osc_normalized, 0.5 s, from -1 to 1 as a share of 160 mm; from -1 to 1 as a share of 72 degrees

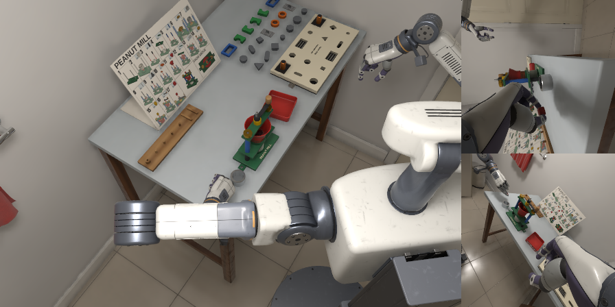R 566 -143 267, 0 1 -100, 25 97 1, 19, tips 15 25 124, 15 75 128, 6 43 74, -10 40 66, -22 39 59. L 361 388 55, 73 31 -60, -46 88 -10, 4, tips 16 -35 124, 15 -65 126, 6 -44 66, -10 -42 58, -22 -41 53. Base. Camera -275 389 1268, 52 -5 -85, -12 -99 -2

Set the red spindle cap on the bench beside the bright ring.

[0.000, 0.000, 0.000, 0.000, 0.000, 0.000, 0.60, 0.000, 0.000, 0.000, 0.000, 0.000, 0.000, 0.000, 0.000, 0.000, 0.000, 0.000, 0.000, 0.000, 0.000, 0.000, -0.078, -0.005, -0.197, 0.069, 0.002, -0.023, 1.00, 0.000, 0.000, 0.000, 0.000, 0.000, 0.000, 0.000, 0.000, 0.000, 0.000, 0.000, 0.000, 0.000, 0.000, 0.000, 0.000, 0.000, 0.000]
